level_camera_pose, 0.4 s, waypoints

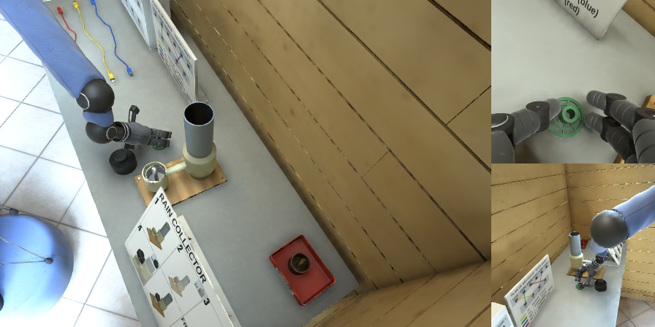R -202 926 614, 40 78 48, 90 -25 -36, 31, tips 0 -27 177, 15 26 178, -15 26 178. Base. Camera 971, 10 87 49, 99 -12 0
R449732404540578548590475464031t500500500i500500500m500500500 B500500500

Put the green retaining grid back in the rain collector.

R449733404541578548590475464029t500502500i500498500m500497500
